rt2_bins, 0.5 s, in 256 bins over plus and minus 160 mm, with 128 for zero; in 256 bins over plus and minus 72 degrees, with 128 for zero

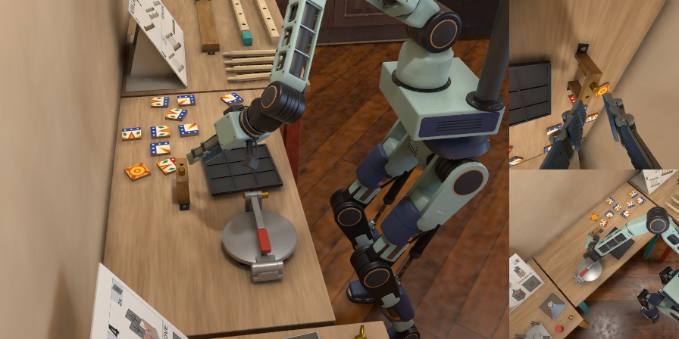R 614 200 144, 56 -44 -70, 80 51 31, 30. Base. Camera 650 1265 914, -12 -79 -61, -99 14 0

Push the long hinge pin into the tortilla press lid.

0 147 122 126 108 148 145 200 128 128 128
